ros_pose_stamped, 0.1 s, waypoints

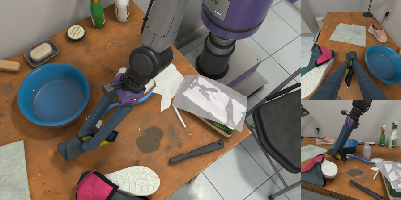R 874 202 95, 51 -10 -85, -22 -98 -2, 10. Camera 950 594 1153, -28 -33 -90, -81 59 3
pose: {position: {x: 0.8735, y: 0.2020, z: 0.0948}, orientation: {x: 0.956, y: -0.107, z: 0.271, w: 0.022}}
gripper: {position: 0.0104}

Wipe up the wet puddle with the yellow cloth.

pose: {position: {x: 0.8398, y: 0.2171, z: 0.1259}, orientation: {x: 0.959, y: -0.069, z: 0.275, w: 0.013}}
gripper: {position: 0.0051}
